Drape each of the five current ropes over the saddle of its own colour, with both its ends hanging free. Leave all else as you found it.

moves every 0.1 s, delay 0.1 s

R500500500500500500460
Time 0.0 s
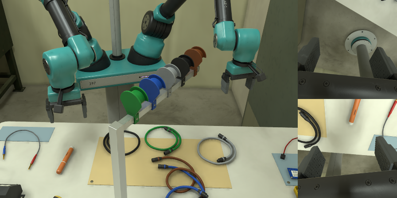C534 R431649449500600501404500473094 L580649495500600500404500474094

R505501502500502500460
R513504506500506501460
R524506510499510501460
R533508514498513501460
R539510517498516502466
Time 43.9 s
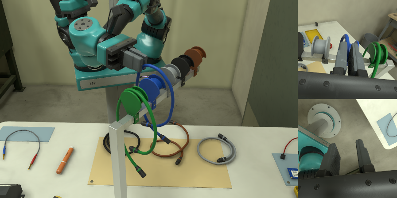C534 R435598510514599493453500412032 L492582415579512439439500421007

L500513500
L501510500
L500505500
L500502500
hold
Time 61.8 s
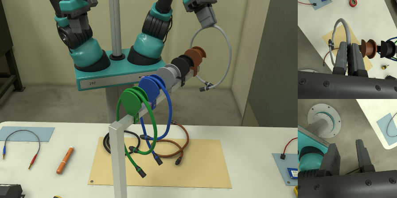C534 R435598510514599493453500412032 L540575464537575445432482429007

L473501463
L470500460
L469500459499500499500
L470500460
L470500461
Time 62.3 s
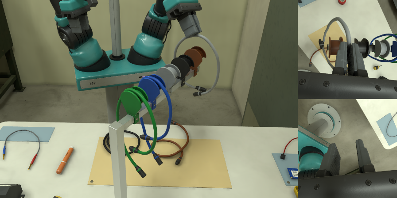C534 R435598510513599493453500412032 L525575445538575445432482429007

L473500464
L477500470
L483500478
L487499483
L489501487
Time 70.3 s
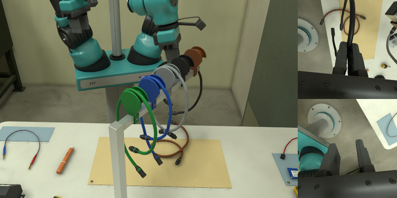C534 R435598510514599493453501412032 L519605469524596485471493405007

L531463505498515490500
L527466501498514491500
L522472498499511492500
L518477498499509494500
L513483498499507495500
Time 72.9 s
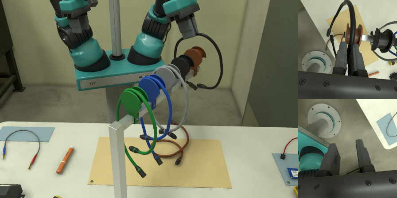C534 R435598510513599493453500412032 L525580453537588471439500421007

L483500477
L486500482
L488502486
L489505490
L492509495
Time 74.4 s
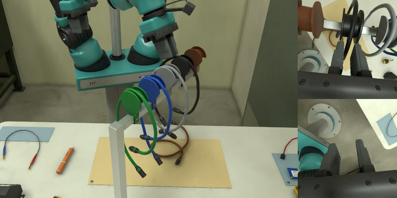C534 R435598510514599493453500412032 L510589441537588471439499421021

hold
hold
hold
hold
hold
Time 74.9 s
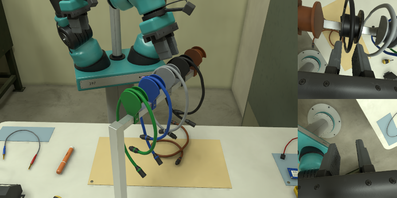C534 R435598510514599493453500412032 L510589441537588471439499421022

hold
hold
hold
hold
hold
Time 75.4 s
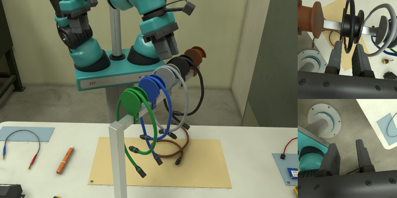C534 R435598510514599493453500412032 L510589441537588471439499421022

hold
hold
hold
hold
hold
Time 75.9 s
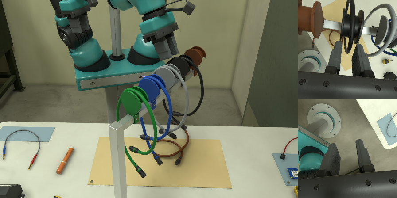C534 R435598510514599493453500412032 L510589441537588471439499421022

hold
hold
L497490502
L492482504
L479488505500501500500
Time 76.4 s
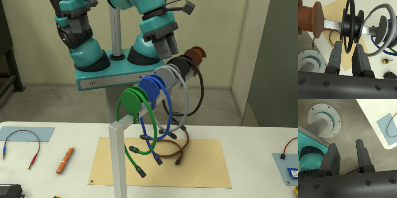C534 R435598510514599493453500412032 L510587442537588471439499421022

L468505505500502501510
L464528503500502502500
L467547501500502502500
L477560500500502502500
L486563501500502502500
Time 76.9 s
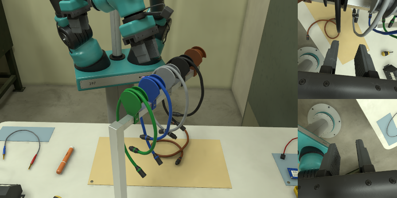C534 R435598510514599493453500412032 L495595443534589470437498423032

L494566501500501502500
L498566503
L501564507501501501500
L500564511501501500500
L503563513501501499500
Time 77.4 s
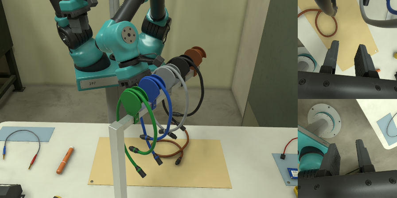C534 R435598510514599493453500412032 L491630445531590470435497424032

L505562514
L505555513502501500500
L505546512
L503533509
L502522506501500500500
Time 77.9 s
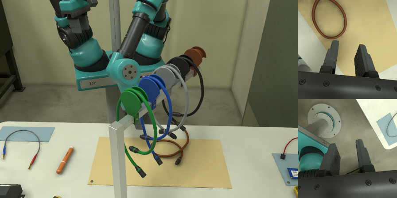C534 R435598510514599493453500412032 L493661452532590471434500425032

L501511503
hold
hold
hold
L506508493500502500500
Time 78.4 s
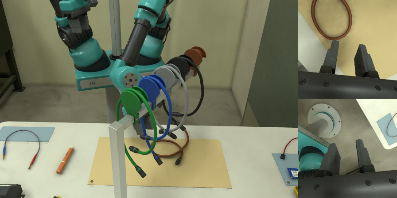C534 R435598510514599493453500412032 L494667454532591472434500425032

L512517487500503500500
L517525482500504501500
L518526480500505501500
L517526483500504500500
L512522488499503500500
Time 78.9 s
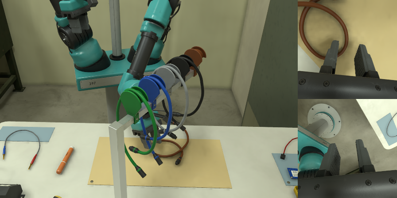C534 R435598510514599493453500412032 L501678445530591471429500429032

L507517493
L503512498500501500468
hold
L499502500
hold
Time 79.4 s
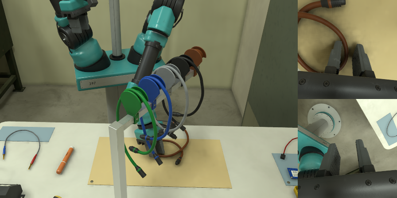C534 R435598510514599493453500412032 L504685443529591470428500431019

hold
hold
L500499500
L499492500
L498482501
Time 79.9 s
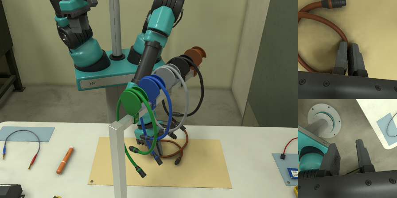C534 R435598510514599493453500412032 L504684443529591470428500431007

L493473508500499498500
L490467516500499495500
L492459523499500494500
L501453527497500494500
L511448527496500495500
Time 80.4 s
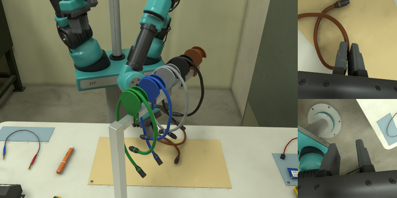C534 R435598510514599493453501412032 L501667451535588468428503431007

L521450523497500496500
L527449519496500497500
L530448516495499496500
L532448514495499496500
L532448511495499495500
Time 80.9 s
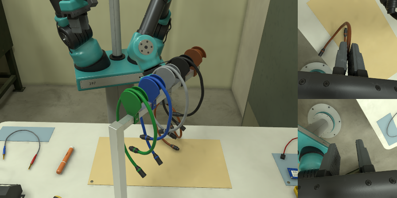C534 R435598510514599493453501412032 L513639462541582461428503430007

L532448511495498495500
L530448511495497495500
L528446511494496495500
L526445509494496494500
L524443507494496494500
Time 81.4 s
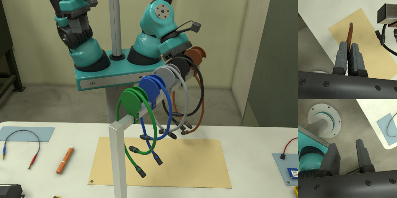C534 R435598510514599493453501412032 L530610468550574455432502427007

L521444503495496494500
L517448500495496495500
L514455498495497496500
L511461497496497496500
L509468497497498496500
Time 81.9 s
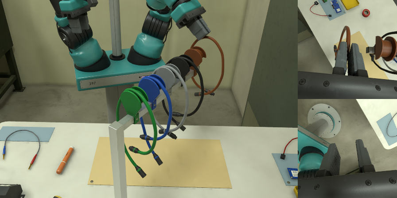C534 R435598510514599493453500412032 L540582469560564452437500422007

L506477497497499497500
L505484498497499498500
L502491499
hold
hold
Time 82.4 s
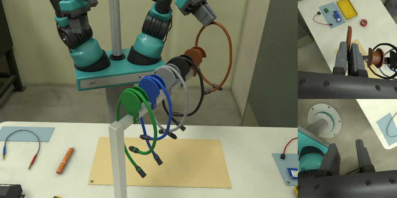C534 R435598510514599493453500412032 L542573468563560451439499421007

hold
hold
hold
hold
hold
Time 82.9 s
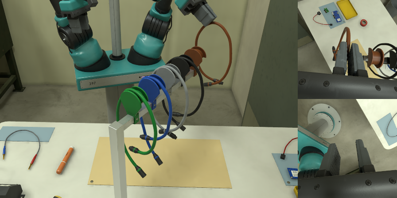C534 R435598510514599493453500412032 L542573468563560451439499421007

hold
hold
hold
hold
hold
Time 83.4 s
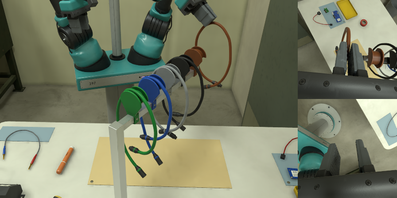C534 R435598510514599493453500412032 L542573468563560451439499421007

hold
hold
hold
hold
hold
